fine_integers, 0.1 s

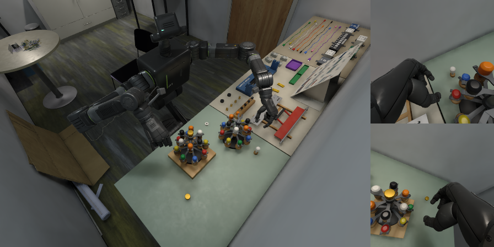R 428 -351 278, 3 17 -98, 98 -21 0, 19, tips 16 23 124, 15 71 125, 7 43 74, -10 40 66, -21 39 59. L 643 109 133, -4 -39 -92, -100 8 1, 19, tips 15 -23 125, 15 -71 126, 6 -43 74, -10 -41 66, -21 -39 60. Base. Camera 788 -553 913, -46 40 -80, 71 70 -6
42824,-35088,27842,-23537,-18957,-2044,1937,1559,2279,12429,1478,7102,12513,654,4331,7404,-967,3989,6590,-2143,3906,5915,64304,10868,13256,19173,-20667,3757,1950,1524,-2279,12452,1526,-7116,12590,595,-4343,7398,-1002,-4060,6562,-2107,-3869,5989,0,0,0

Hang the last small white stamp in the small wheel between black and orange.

40613,-39426,27773,-22930,-19478,-2167,1940,1545,2304,12428,1462,7057,12510,649,4345,7430,-970,3980,6588,-2122,3915,5884,68018,6476,11130,18726,-20787,4051,1967,1548,-2256,12448,1513,-7076,12584,578,-4383,7370,-1006,-4066,6515,-2078,-3861,5991,-9,-8,1
